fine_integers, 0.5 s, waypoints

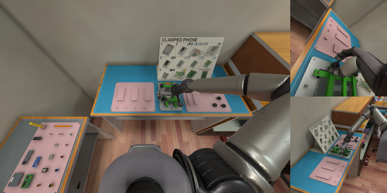R 428 -115 55, 0 -1 -100, 41 91 -1, 30, tips 13 18 105, 20 61 105, 5 61 105, -9 33 54. Base. Head 0 59. Camera 118 -3 603, 52 0 -86, 0 -100 0
42848,-11532,5455,-6627,-30676,101,3031,1256,1788,10454,2008,6077,10546,544,6081,10540,-866,3344,5382,0,0,0,17,10292

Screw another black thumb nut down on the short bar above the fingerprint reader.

43082,-12084,5660,10728,-29600,13,3028,1286,1819,10449,2004,6041,10550,541,6089,10536,-867,3352,5522,5,-1,-2,11,10291
